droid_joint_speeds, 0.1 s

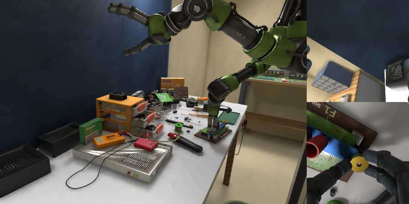R joints -52 8 58 -33 -89 -50, 343 20 58, 1 1 -100, -35 94 1, 14, tips 0 -16 144, 12 15 146, -12 14 146. L joints 35 -6 124 32 -75 7, 561 444 495, 93 35 -9, 12 -54 -83, 126, tips 0 75 145, 12 -74 147, -12 -74 147. Torso joints 833. Base. Camera 170 945 475, 45 -84 -30, -87 -49 3

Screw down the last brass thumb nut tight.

[0.27, 0.23, -0.33, 1.04, -0.41, 1.59, 1.00, 0.000, 0.000, 0.000, 0.000, 0.015, 0.003, 0.000, 0.000, 0.000, 0.00, 0.00, 0.00, 0.00, 0.00, 0.00, 0.00, 0.000, 0.000, 0.000, 0.000, 0.000, 0.000, 0.000, 0.000, 0.000, 0.000, 0.000, 0.000, 0.00]
